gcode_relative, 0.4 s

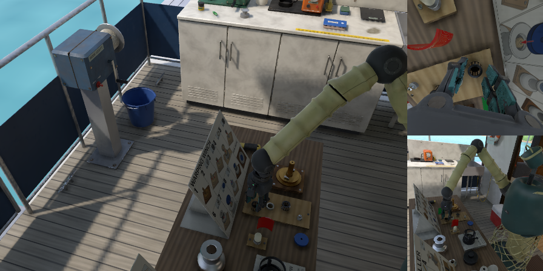R 716 -137 874, 1 0 -100, 85 -53 0, 43. Camera 654 686 1960, 24 -70 -68, -95 -32 0

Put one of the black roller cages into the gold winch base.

G91 G1 X0.3 Y-0.2 Z-13.9
